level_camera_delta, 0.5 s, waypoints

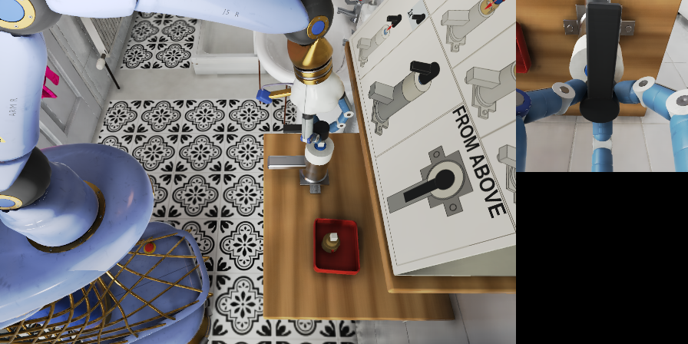R 111 521 400, 22 97 -1, 49 -10 86, 24, tips 0 -22 144, 17 10 144, -16 10 144. Camera 1486, -2 86 50, 100 3 0

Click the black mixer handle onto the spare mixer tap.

R501508495501500511485t500518491i478487487m522486487
